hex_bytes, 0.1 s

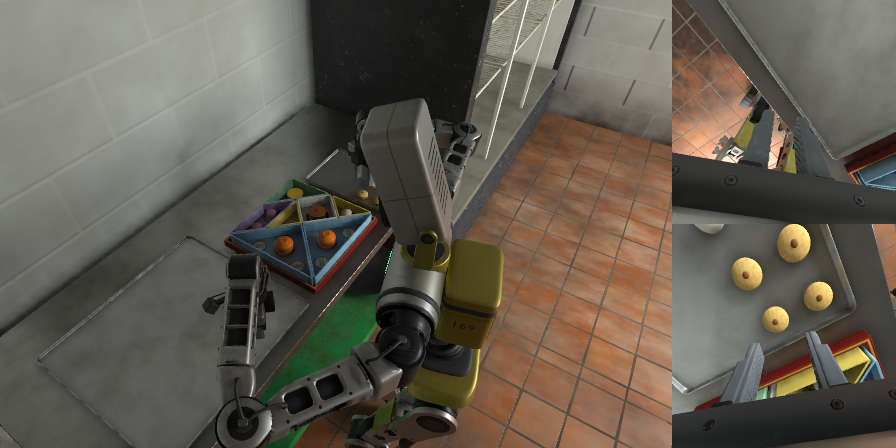R 77 941 1160, -1 100 0, 64 0 -77, 45. L -188 900 573, 0 100 0, -14 0 99, 22. Base. Camera 1031, -1 70 71, 100 1 0

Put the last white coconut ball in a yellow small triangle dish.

91577884A8018068CB978800800800800800800CD9800800800
